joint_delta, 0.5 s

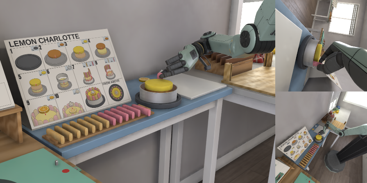R joints 74 28 56 68 -109 -171, 437 -419 92, 88 -1 -47, 7 99 10, 0, tips 19 45 149, 21 73 150, 8 54 76, -14 52 67. Torso joints 723. Base. Camera 548 978 486, -1 -95 -32, -100 0 2

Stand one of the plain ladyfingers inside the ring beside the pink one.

R500500500500500500506t501494500i500503500m500500502r500499503 B500500500
